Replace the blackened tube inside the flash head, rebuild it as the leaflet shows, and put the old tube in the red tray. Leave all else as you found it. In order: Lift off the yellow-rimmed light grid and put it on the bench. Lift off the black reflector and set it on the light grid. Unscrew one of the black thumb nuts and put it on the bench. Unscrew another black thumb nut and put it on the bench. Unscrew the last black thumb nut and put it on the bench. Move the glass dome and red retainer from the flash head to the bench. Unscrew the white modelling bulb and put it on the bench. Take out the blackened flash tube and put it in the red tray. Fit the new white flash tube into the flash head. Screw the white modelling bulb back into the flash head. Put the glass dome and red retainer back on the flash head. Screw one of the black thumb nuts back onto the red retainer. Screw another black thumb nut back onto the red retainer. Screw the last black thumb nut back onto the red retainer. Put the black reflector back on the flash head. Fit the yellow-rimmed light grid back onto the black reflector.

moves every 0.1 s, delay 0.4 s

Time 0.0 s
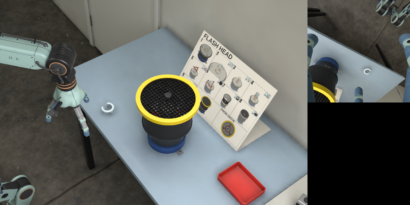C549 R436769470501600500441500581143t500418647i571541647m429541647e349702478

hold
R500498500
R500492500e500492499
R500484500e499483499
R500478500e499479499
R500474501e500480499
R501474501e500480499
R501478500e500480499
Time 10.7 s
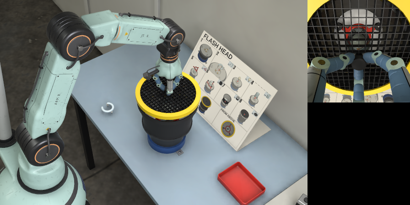C549 R513776510500600500491500600019t500484646i515509646m484509646e446682465

R469500545
R468502545
R468503546
R468505546
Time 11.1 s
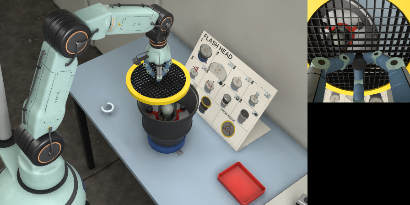C549 R501773527500600500491500600019t500484646i515509646m484509646e443682469

R469508545
R469510545
R469512545
R470516543
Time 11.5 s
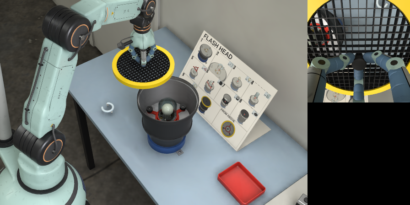C549 R488774546500600499491501600018t500484646i515509646m484509646e442685478

R470520543
R472523540
R473527538
R475532536
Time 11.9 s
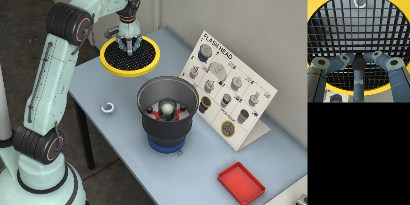C549 R474780566500600499491501600018t500484646i515509646m484509646e441691490

R476537534
R480541529
R483546525
R487549520
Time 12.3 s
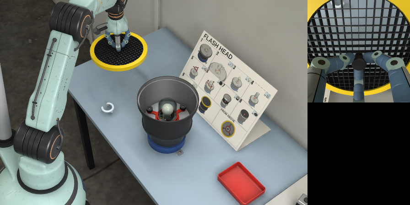C549 R462792583500600499491501600018t500484646i515509646m484509646e439701505

R490552515
R492553511
R495552507
R498543503
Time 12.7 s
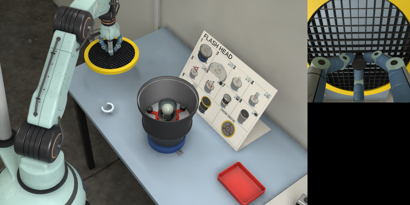C549 R454811594500600499491501600018t500484646i515509646m484509646e438714517

R500533501
R501523500
R501516500
R500508499
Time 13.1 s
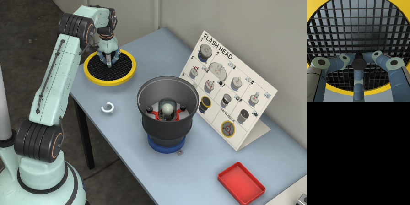C549 R451833598500600499491501600018t500484646i515509646m484509646e437727524

hold
R500499500
hold
hold
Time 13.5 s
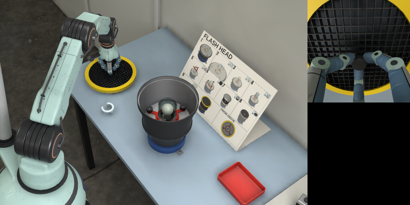C549 R451841598500600500491500600018t500484646i515509646m484509646e438732526

R501501500
R501502500
R500503500
R500504500
R500504500
R500504500
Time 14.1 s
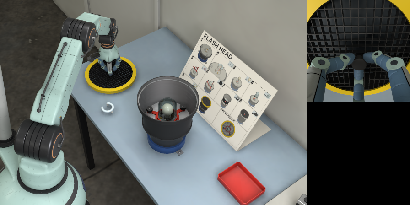C549 R452841598500600500491500600018t500484646i515509646m484509646e438732526

R500505500
R500499500
hold
hold
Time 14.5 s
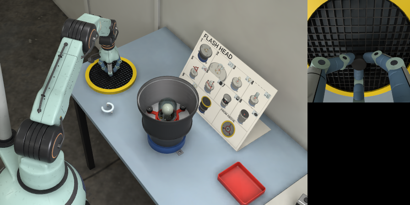C549 R452843598500600500491500600018t500484646i515508646m484509646e438733527

hold
hold
R500500500
Rt500524486i469482476m531482477
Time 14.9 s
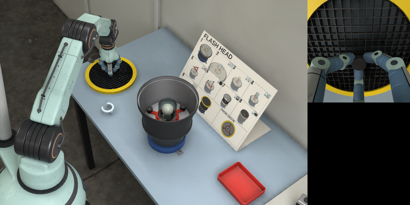C549 R452843598500600500491500600018t500484646i515508646m484509646e438733527

Rt500507497i490494495m510494495
Rt500499500i501500500m499500500
Rt500497500i503502500m497502500
Rt500495500i505503500m496502500
Rt500493500i506504500m494503500
Rm496503500
Ri503502500m498502500
R499497500
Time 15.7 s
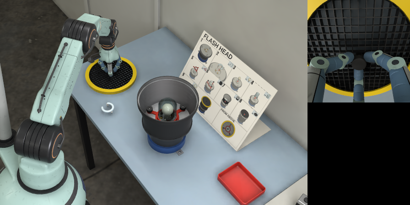C549 R452842598500600500491500600025t500481646i517510646m482511646e438733527

R499488500
R500477500
R501464499
R503453496t500492500i507504500m493503500
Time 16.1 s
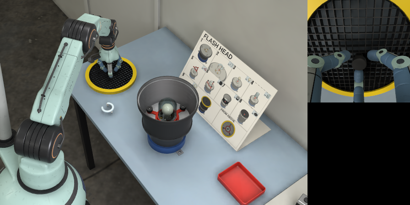C549 R452843598500600500491500600036t500475646i523513646m478513646e438732527

R506449492t500480500i517510500m483509500
R509451488t500469500i526515500m473515500
R512452483t500464500i532518500m468519500
R515455478t500461500i534520500m465520500
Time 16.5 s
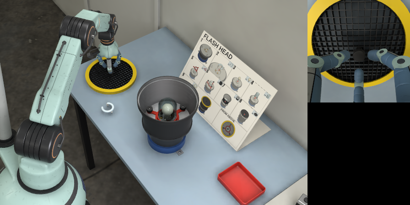C549 R452830598500600500491500600036t500474646i523513646m478513646e438723522

R518460474t500475500i525514499
R521464470i514508499m486508499
R524467466t500495499
R526471463
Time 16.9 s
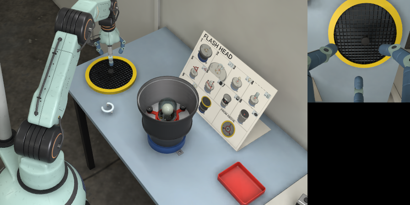C549 R456809591500600501491499600104t500439647i551530647m449530648e439709512

R527475462t500499500
R527479461
R528482459t500501500
R529484458
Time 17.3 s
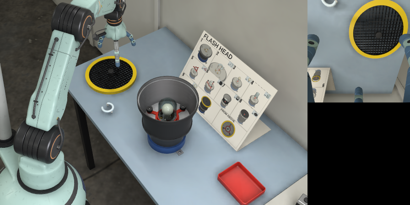C549 R466794578500600501491499600143t500418647i571541647m429541647e441697499

R529487459
R530489458
R530491457
R530492457
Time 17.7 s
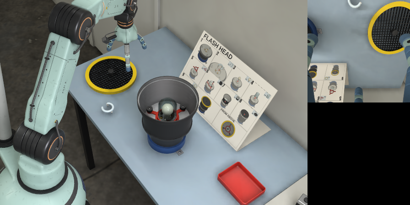C549 R478785560500600501491499600143t500418647i571541647m429541647e443689486

R530493457
R530495457
R530496457
R530498458
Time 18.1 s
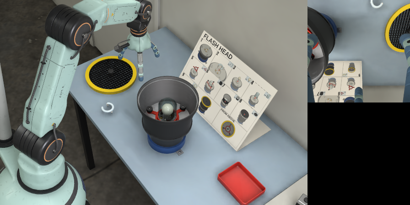C549 R491780542500600501491499600143t500418646i571541647m429541647e444684475

R529500459
R524504465
R517508475
R510509486
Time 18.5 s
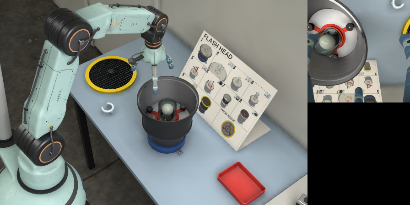C549 R504778523500600501491499600143t500418646i571541647m429541647e445682468

R504505495
hold
R500500500
hold
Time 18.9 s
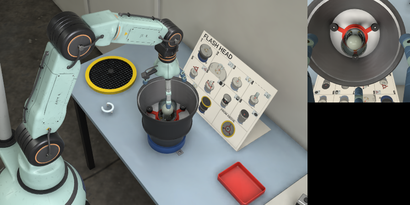C549 R513780509500600501491499600143t500418646i571541647m429541647e448683466

R500502500
R500508500
R501514500501500500500
R501519500
R501521500501500500500
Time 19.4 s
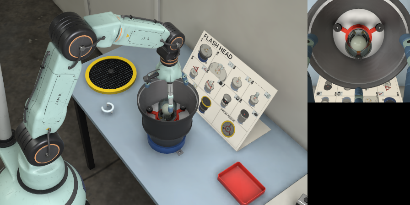C549 R514781509500600500491500600143t500418646i571541647m429541647e448683466

R500518500
R500512500501500500500
R500506500
hold
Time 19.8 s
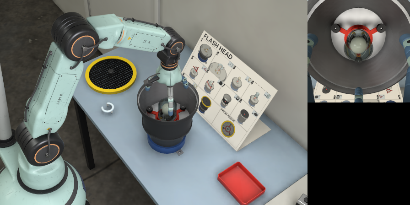C549 R514788509500600501491499600143t500418646i571541647m429541647e451684467

hold
hold
Rt500498499i502501499m498501499
Rt500490495i509505495m491505495
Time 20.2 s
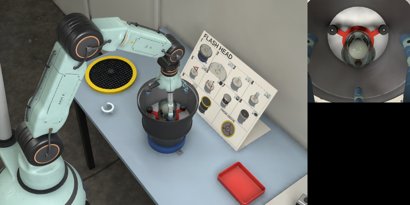C549 R514792509500600502491498600143t500418646i571541647m429541647e452685468

Rt500481488i517510489m482510489
Rt500477483i521512484m479512484
Rt500482485i517510486m483510486
hold
Rt500494495i508505493m491505492
Rt500493494i509505491m490506490
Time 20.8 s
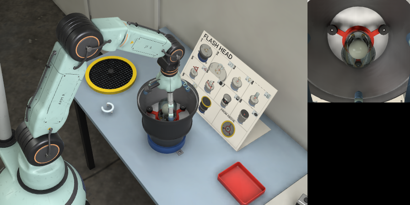C549 R514792509500600502491498600143t500401636i585549638m414549638e452685468

Rt500492493i510506490m488507488
Rt500490493i512507489m487508487
Rt500489492i513508488m486509486
Rt500488491i514508486m484509484
Rt500488489i515509483m483510482
R500500500t500487488i517510481m482511479
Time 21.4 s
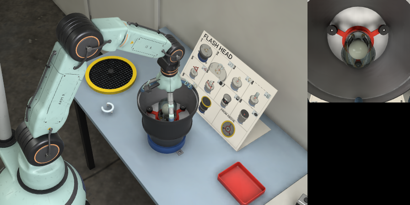C549 R514792509500600502491498600143t500397631i589551635m412551635e452685468

Rt500486487i518510479m480512477
Rt500484486i519511477m479512474
Rt500483485i520511475m478512472
R500496500t500482484i521512473m477513470
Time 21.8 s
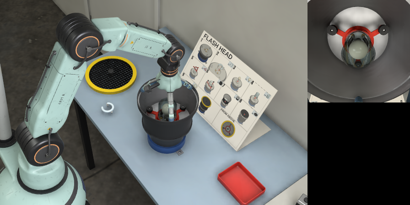C549 R514792509500600502491498600143t500397631i588551636m412551637e452685468

R500491500t500481483i522513470m476514468
R500485500t500480482i523513468m476514467
R500484500t500480481i522512470m477513468
R500476500t500479480i521512471m477513469
R500466501t500479479i520511472m478513470
R497458504t500478479i519511474m479513472
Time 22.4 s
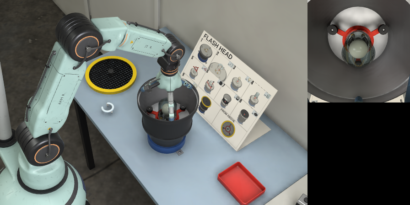C549 R514790509500600502491498600143t500397631i588551637m412551637e451684467

R494455509t500478478i518510474m480512472
R488460517i517510475m481512473
R483469525t500479479i517511475m482513474
R477478534t500478479i517511475m483513475
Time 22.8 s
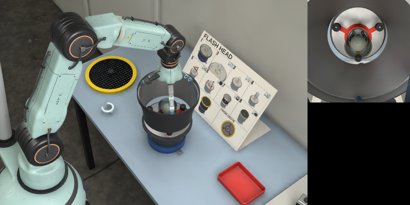C549 R514778509500600502492498600143t500396630i588550637m412550637e446681464

R472488540i517511475m483513475
R469497544i516512475m483513474
R469505545i516513475m483514474
R469509545501499500500i516513475m483514474
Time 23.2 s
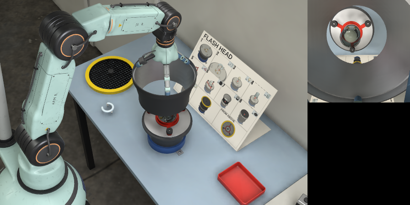C549 R508762518500600502492498600143t500395630i588549637m412549638e441680465

R468513545t500480479i516514475m483514474
R470515543501500500500i516514475m484514474
R470518543i515514475m484514474
R470520543i516513475m484514475
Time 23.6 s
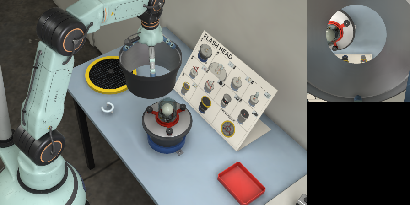C549 R494762537500600502491498600143t500394630i588548637m413548638e440682471

R470520543t500479479i515513475m484514475
R470522542i515513475m484514475
R471523541i515513475m484514475
R472524540i515513475m484513475
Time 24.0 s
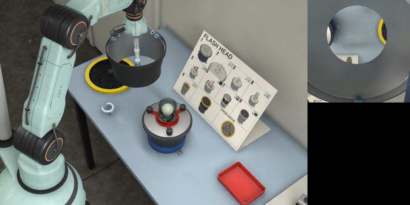C549 R481769556500600502491498600143t500395630i588550637m413549638e441686482

R472527540i515513475m484513475
R473530539i515513475m484513475
R475533537i515513475m484513475
R478537532i515513475m484514475
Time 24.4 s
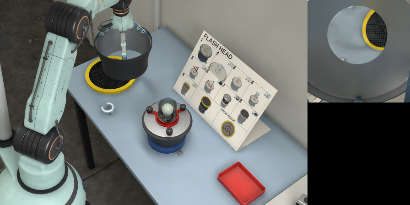C549 R468779574500600502491498600143t500396630i588550637m413550637e439694496

R481542527i515513475m485514475
R487541519i515513475m485514475
R494535510i515513475m485513475
R498528503i515513476m484513475
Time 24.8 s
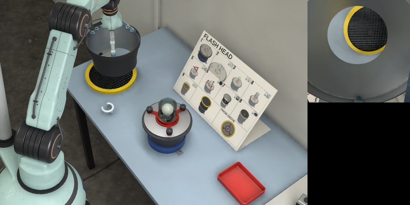C549 R456792591500600502491498600143t500396630i588551637m412550637e437706511

R500521500i515512476m484513475
R501512500i515512476m484513475
R501505500i515512475m484513475
Ri515512475m484513475
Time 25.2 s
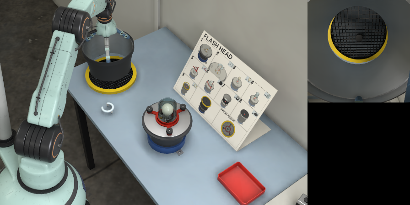C549 R451809598500600502491498600143t500397631i588551637m413551637e436715518

R500499499i515512475m484513475
Ri515512475m484513475
R500500500i515512475m484513475
R500501500500500499500t500477478i515512475m484513475
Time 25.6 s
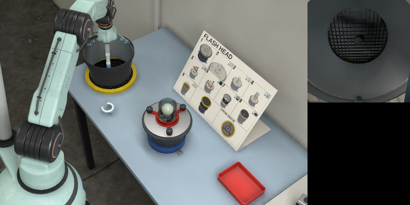C549 R451814598500600502491498600143t500397631i588551637m413551637e436717519

R500503500i515512476m484513475
R500504500i515512476m484513475
R500505500i515512476m484513475
R500505500i515512476m484513475
R500504500i515512476m484513475
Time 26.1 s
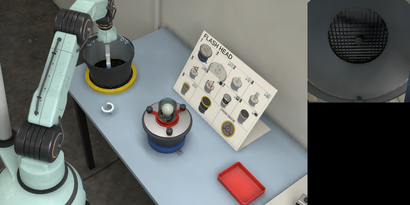C549 R452815598501600502491498600143t500397631i588551637m413551637e436717519

R500504500i515512476m484513475
R500505500t500477478i515512476m484513475
R500505500i515512476m484513475
R500505499i515513476m484513475
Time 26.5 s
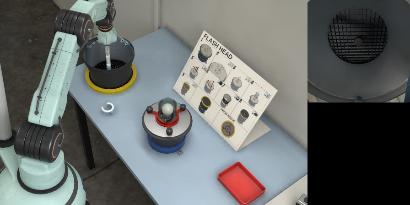C549 R452817598501600502491498600143t500397631i588551637m413551637e436718520

R500500500500500500500i515513476m484513475
Rt500477477i515513475m484513475
Ri515513475m484513475
Ri515513475m484513475
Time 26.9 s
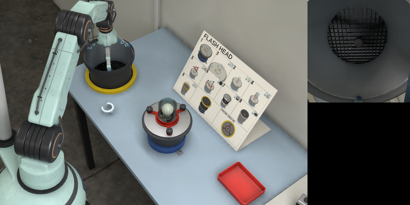C549 R452819598500600503491497600143t500396631i588550637m413550637e437719520

Ri515513475m484513475
Ri515513475m484513475
Ri515513476m484513475
Rt500477477i515513476m484513475
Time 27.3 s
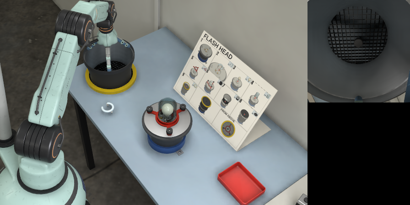C549 R451819598500600503491497600143t500396631i588550637m413550637e437719520

Ri515513476m484513475
R500499500i515513476m484514475
Ri515513476m484514475
Rt500476476i515513475m484514475
Ri515513475m484514475
Rt500495497i508505492m492505491
Rt500497499i506504494m494504493
Rt500504505i499500500m500500499
Rt500513511i490495506m509495505
Rt500521514i484491509m514491508
Ri486492507m513493506
hold
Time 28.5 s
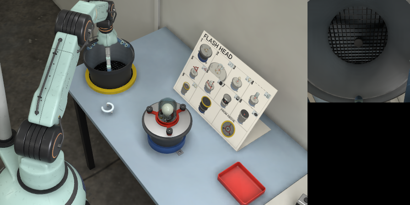C549 R452819598500600502491498600143t500397632i588550637m413550638e437718520

Rm502499500
Rt500501501
Rt500502500i498499500m502498500
R499493500t500512500i489494500m511493500
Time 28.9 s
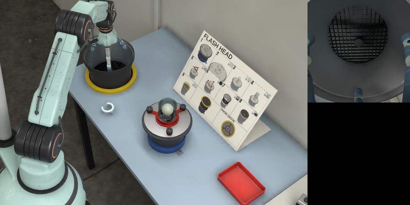C549 R452819598500600503491498600143t500417646i571541647m429541647e437718520

R499482500
R500477499t500511500i490495500m510494500
R501478498t500507500i491495500m510494500
R505481491t500506500i490494500m511494500
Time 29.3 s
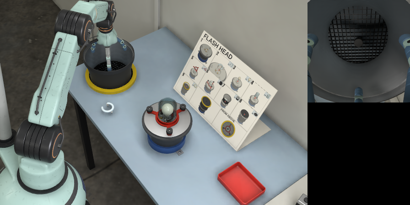C549 R451817598500600503491498600141t500421647i567539647m432539647e436718520

R511484481t500505500i491494500m510494500
R516486472t500506500i491494500m510494500
R518487468499500500500t500507500i490494500m510494500
R518487467t500508500i490494500m510494500
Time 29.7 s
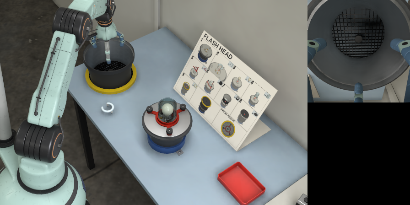C549 R452808596500600503491497600112t500434647i554532647m446531647e436713516

R518488466t500509500i490494500m510494500
R519489465499500500500t500509500i490494500m511494500
R519489466t500509500i489494500m511494500
R519489466t500509500i489494500m511494500
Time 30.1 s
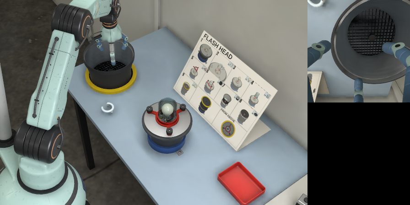C549 R460802583500600503491497600089t500442647i543525647m458524647e439702506

R519489466t500511500i489494500m511494500
R519490466t500512500i489494500m509495500
R519490466498500500500t500512500i495497500m505497500
R519490465t500513500i496497500m504498500
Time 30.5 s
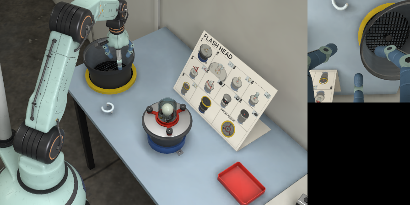C549 R468798568501600502491498600063t500453647i531518647m470517647e441694495

R519490466t500510499i498499499m502499499
R519490465t500511496i484491493m515491493
R519490466t500505500i499500500m501500500
R520490466t500511496i486492493m513492494
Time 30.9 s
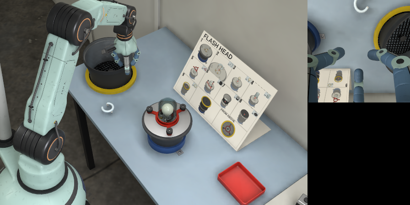C549 R476793553500600501491499600040t500468647i523513647m478513647e442688485

R519491465t500497502i507504503m493504503
R519492465t500498501
R519493466
R519497467498500500500t500499501
